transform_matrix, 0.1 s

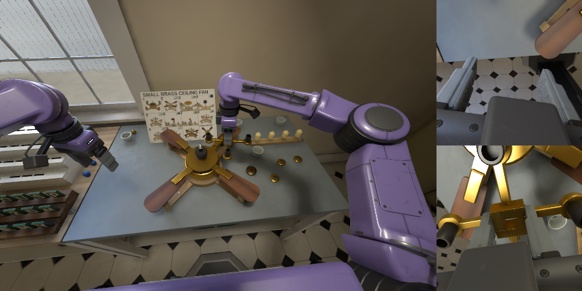R 540 -81 257, -1 -1 -100, 99 -15 -1, 40. L 411 329 310, 0 0 -100, -25 -97 0, 79. Base. Camera 129 -7 675, 66 -6 -75, -9 -100 0
right matrix: 0.151 0.988 -0.011 0.540 0.988 -0.151 -0.009 -0.081 -0.011 -0.009 -1.000 0.257; gripper: 0.040
left matrix: 0.968 -0.252 0.000 0.411 -0.252 -0.968 0.000 0.329 0.000 0.000 -1.000 0.310; gripper: 0.079
base: 0.000 0.000 0.000

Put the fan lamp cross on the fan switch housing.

right matrix: 0.055 0.998 0.000 0.555 0.998 -0.055 -0.002 -0.014 -0.002 0.001 -1.000 0.279; gripper: 0.030
left matrix: 0.968 -0.252 0.000 0.411 -0.252 -0.968 -0.001 0.329 0.001 0.001 -1.000 0.310
